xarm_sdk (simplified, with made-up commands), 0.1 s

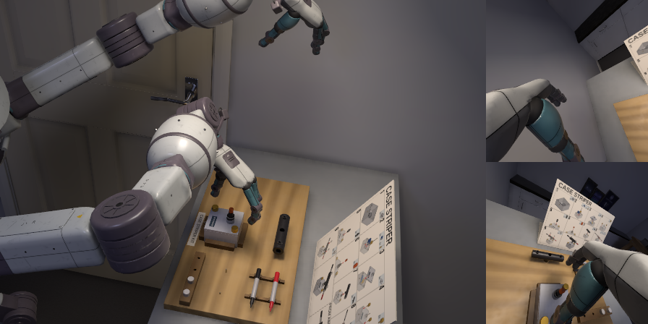R 776 -26 143, -1 0 -100, 66 -75 -1, 112, tips 22 -9 153, 33 124 155, 9 124 155. L 939 195 477, -16 34 -93, -99 -4 16, 119, tips 21 14 152, 30 -130 154, 6 -130 154. Base. Camera 548 -1090 1157, 17 76 -63, 98 -17 6
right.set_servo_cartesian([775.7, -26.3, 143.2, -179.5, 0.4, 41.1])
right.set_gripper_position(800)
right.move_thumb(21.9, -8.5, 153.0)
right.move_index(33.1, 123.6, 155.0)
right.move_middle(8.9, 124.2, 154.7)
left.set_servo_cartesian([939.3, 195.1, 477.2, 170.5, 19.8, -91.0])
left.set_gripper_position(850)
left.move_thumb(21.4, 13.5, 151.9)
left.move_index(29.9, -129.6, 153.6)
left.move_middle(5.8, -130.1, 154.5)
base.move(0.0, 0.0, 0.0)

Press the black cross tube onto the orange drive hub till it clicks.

right.set_servo_cartesian([800.7, -33.2, 146.2, -179.5, 0.4, 46.1])
right.set_gripper_position(670)
right.move_thumb(20.9, 1.5, 153.0)
right.move_index(34.1, 113.6, 155.0)
right.move_middle(8.8, 113.2, 154.7)
left.set_servo_cartesian([939.5, 194.8, 477.1, 170.5, 19.8, -91.0])
